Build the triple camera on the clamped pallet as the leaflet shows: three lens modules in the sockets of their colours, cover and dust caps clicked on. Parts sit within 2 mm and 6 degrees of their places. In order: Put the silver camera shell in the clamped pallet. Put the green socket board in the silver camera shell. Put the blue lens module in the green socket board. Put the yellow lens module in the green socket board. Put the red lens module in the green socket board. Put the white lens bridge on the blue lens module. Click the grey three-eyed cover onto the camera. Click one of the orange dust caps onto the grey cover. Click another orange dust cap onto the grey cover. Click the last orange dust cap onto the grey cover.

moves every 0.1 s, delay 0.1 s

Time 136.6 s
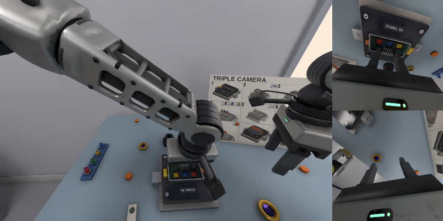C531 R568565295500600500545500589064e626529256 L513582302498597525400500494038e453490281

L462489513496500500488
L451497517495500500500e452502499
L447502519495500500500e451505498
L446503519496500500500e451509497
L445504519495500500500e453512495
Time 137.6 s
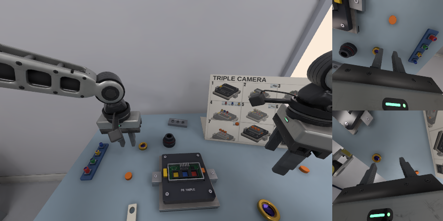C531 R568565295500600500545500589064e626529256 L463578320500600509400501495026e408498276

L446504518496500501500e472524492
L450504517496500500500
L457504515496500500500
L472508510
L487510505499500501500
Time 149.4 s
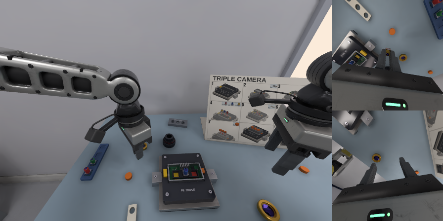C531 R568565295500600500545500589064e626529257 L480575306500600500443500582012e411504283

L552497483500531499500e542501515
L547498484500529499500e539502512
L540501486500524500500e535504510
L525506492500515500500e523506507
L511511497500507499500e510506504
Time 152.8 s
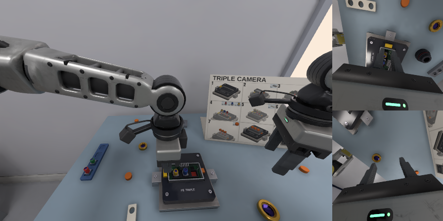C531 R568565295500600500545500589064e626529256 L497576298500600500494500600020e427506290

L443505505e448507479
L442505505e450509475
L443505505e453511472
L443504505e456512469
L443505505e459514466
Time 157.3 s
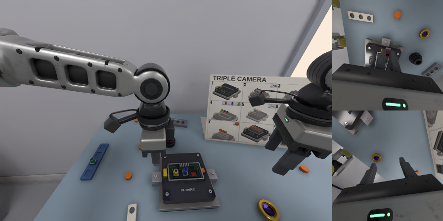C531 R568565295500600500545500589064e626529257 L495571300499600500495500600012e423503287

L553497497e550500507
L546503497e544504505
L536512497e535507503
L521516499
L508515500
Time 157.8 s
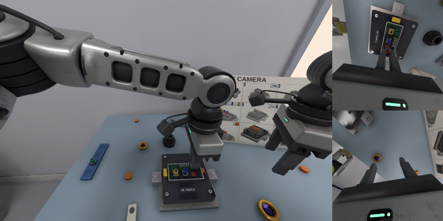C531 R568565295500600500545500589064e626529257 L520573298499600500495500600012e448504291

L501509501
hold
hold
hold
hold
L499505500
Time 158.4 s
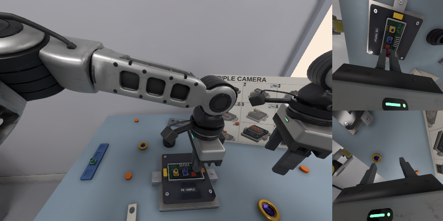C531 R568565295500600500545500589064e626529257 L520577298500600500495500600012e450506292

L499511499
L499512499
L500510500
L500508500
L500506500
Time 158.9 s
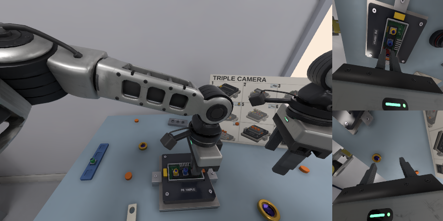C531 R568565295500600500545500589064e626529257 L520581298500600500495500600012e450508293

L500504500
hold
hold
L500500501500500500510
L500500501500500500508
hold
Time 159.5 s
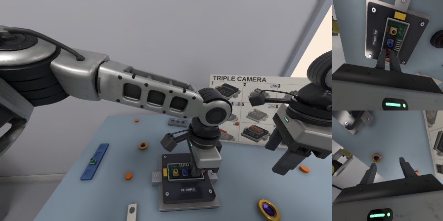C531 R568565295500600500545500589064e626529257 L520583298500600500495500600022e451509293

hold
hold
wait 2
L500489500
L497479498e495488496
L486479491500499500500e484484494
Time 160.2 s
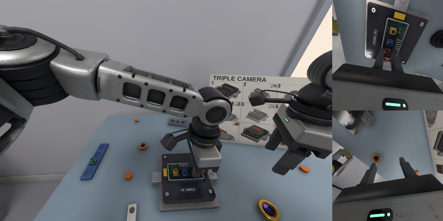C531 R568565295500600500545500589064e626529257 L520581298500600500495500600020e450508293

L473486483e472485494
L462496477499498500500e463489494
L457504473499497500540e460492493
L455508472500497500540e459494491
L454509472500497500540e459496489
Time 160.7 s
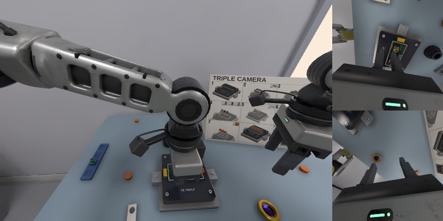C531 R568565295500600500545500589064e626529256 L505576288500600500492500600024e435502289

L454510472499497501540e460498487
L456511473499497501536e462500486
L464517478500497501500e471504490
L474522484500498500500e482506495
L486521492e493508501
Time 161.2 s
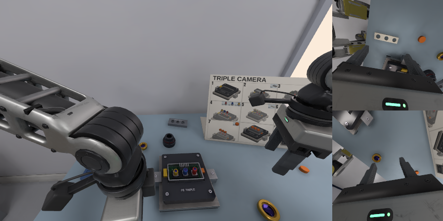C531 R568565295500600500545500589064e626529257 L481582274500600500486500599100e415501283

L495516497
L499509499
L500503500
hold
hold
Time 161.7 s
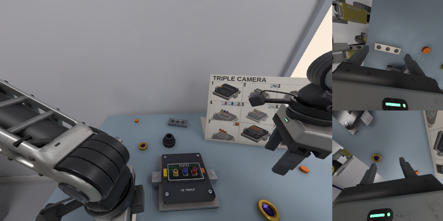C531 R568565295500600500545500589064e626529257 L478589272500600500485500599100e413504283

hold
L500508500
L500516500
L500518500
L500515500
L500509500
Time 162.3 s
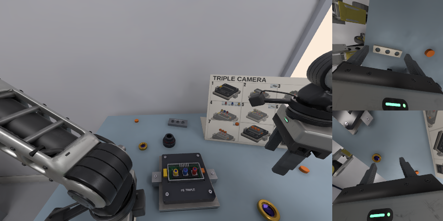C531 R568565295500600500545500589064e626529256 L478595272500600500485500599100e415507286

hold
hold
hold
L500499500500500500460
L500500500500500500460
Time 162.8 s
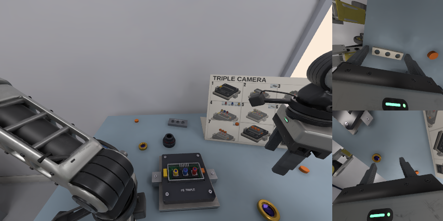C531 R568565295500600500545500589064e626529257 L478597272500600500485500599095e415508287

L500500500500500500460
L500500500500500500490
L500500500500500500490
L500500500500500500490
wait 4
L500489500
L501477501500498500500
L507467506500491500500
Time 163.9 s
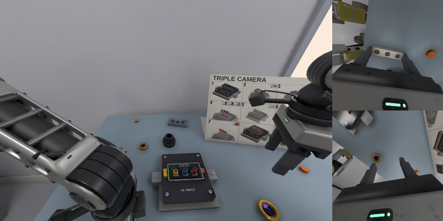C531 R568565295500600500545500589064e626529256 L478593272500600500485500599081e415507286

L515462512500482500500e506478490
L526468518499471501500e520478496
L534478524499461500500e531482501
L538486527500456500500
L538489527501455500500
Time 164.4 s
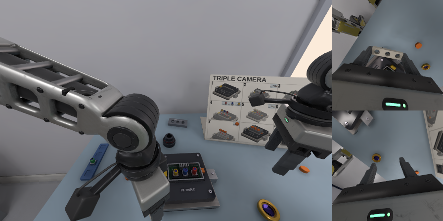C531 R568565295500600500545500589064e626529256 L490578281500600499438500579081e421497283

L538491527501455500500
L537492527501456499500e537492500
L534494525500460499500e535494499
L529496521500466499500
L518503513501478500500
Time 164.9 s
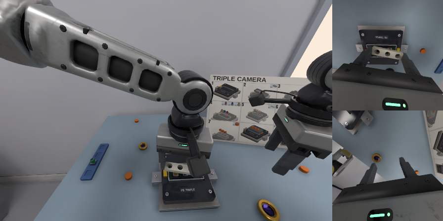C531 R568565295500600500545500589064e626529257 L510573295500600499400500510081e442493284

L507510506501490500500
L502509502
hold
L500500500500500500500
hold
hold
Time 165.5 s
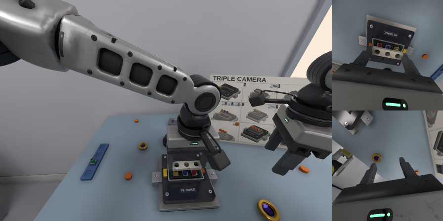C531 R568565295500600500545500589064e626529257 L513576298500600500400500495081e448494285

L499506499
L499511499
L500512499
L500509500
L500508500
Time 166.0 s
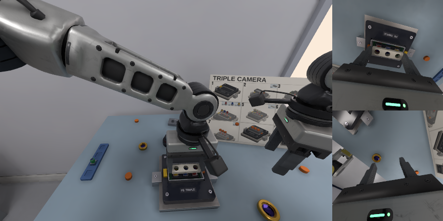C531 R568565295500600500545500589064e626529257 L513580297500600500400500495081e449495286

L500508500
L501508500
L501507500
L500504500
hold
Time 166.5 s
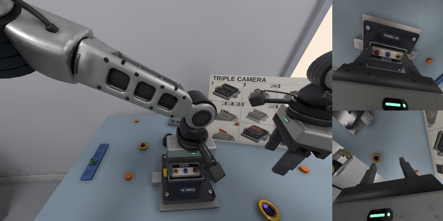C531 R568565295500600500545500589064e626529257 L513584297500600500400500495081e450497287

L500501500
hold
hold
L500500500500500500511
hold
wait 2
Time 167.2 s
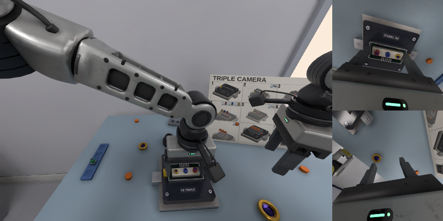C531 R568565295500600500545500589064e626529257 L513584297500600500400500495092e450497287

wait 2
R493502510500499500508 L499488501e496493496
R485504522500498500500 L495476502e490489493
R477505534500497500500 L478476509e475490494
R471506543500496500500 L461483517e461494495
R466507548500495500500 L450489522e454497494
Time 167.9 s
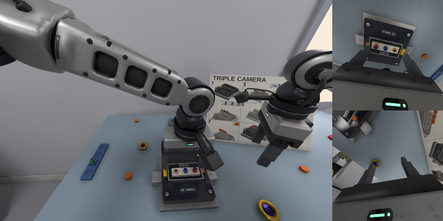C531 R562566304500600500542500591072e621523265 L509577299500600500400500495092e444494285

R465508550500495500500 L446494523e453501493
R466508550500495501500 L445495523e454504491
R466508550501495501500 L444496523e457506489
R466508550501495500500 L444495524e460507488
R465508551501495500500 L446495523e464508487
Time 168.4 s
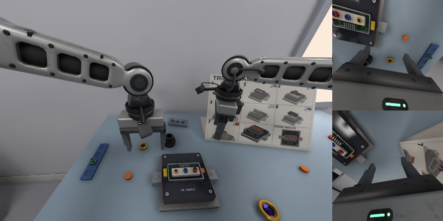C531 R544570331500600499534501594072e602514289 L480572311500600500400500495092e419494280

R465508551501495501500 L450496521e470508488
R466508550501496501500 L455497519e476507489
R467507549501496500500 L467497514
R469508547501495500500 L480498509
R473515540501496500500 L490499505
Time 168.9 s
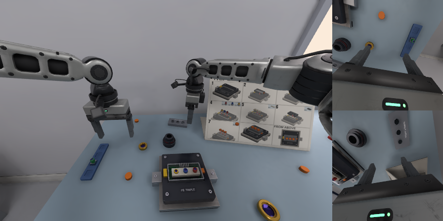C531 R525575358500600499526501597072e574517306 L455570322500600500400500495092e404499274

R478524533501497500500
R486526521
R495522509501499500500 L500500500
R500512503
R500504501
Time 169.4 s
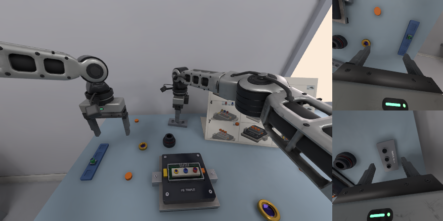C531 R515586372500600499521500598072e553527311 L453570323500600500400500495092e403499274

hold
R500500500
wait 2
R501510501
R502519501
R501522501
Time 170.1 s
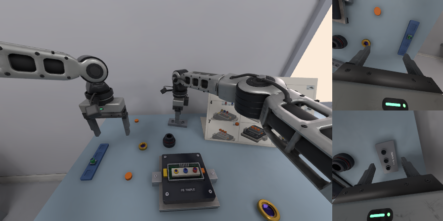C531 R515588373500600500521500598072e553529311 L452570323500600500400500495092e403499274

R500518501
R500511500
hold
hold
hold
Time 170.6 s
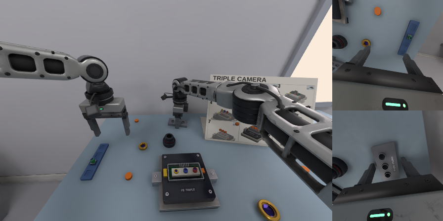C531 R516596373500600500521500598072e553533312 L452570323500600500400500495092e403499274

R500500500500500501460
R500500500500500501460
R500500500500500500460
R500500500500500500490
R500500500500500500490
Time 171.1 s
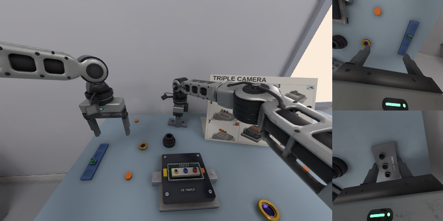C531 R515596373500600500521500598051e553533312 L452570323500600500400500495092e403499274

R500500500500500500490
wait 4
R500488500
R500474497500499500500
R499463485500498500500
R499461472500497500500
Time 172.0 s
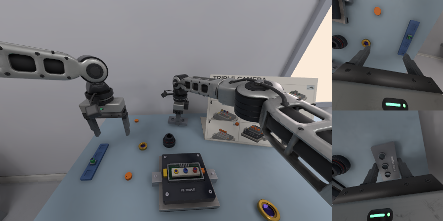C531 R515591372500600500520500598051e554530311 L452570323500600500400500495092e403499274

R499470459500496500500
R499483451499495500500e536477489
R499491445499495500500
R498494440499495500500
R498495438499494500500
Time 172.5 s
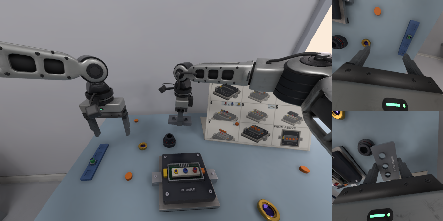C531 R515577350500600501512499599051e573516306 L452570323500600500400500495092e403499274

R498494438499494500500
R498494438499494500500
R498495438499494500500e512488490
R498495441499494500500e507487491
R498496446499495500500
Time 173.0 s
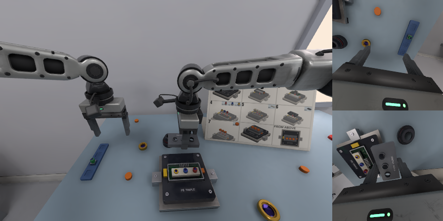C531 R514574316500600501501499600051e584510300 L452570323500600500400500495092e403499274

R498502461498496500500
R499510479
R499510492499499500500
hold
hold
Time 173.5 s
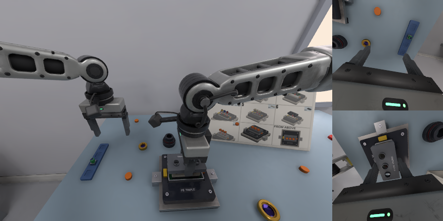C531 R513576299500600500495500600051e585509299 L452570323500600500400500495092e403499274

hold
hold
R500507500
R501513500500501500500
R501515500
R500513500
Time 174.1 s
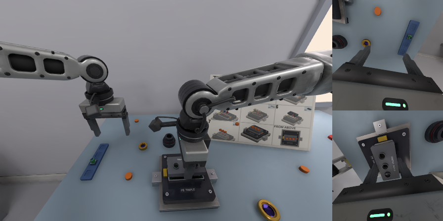C531 R514580299500600500495500600051e584510300 L452570323500600500400500495092e403499274

R500510500
R501508500
R501508500
R500508500
R500511500
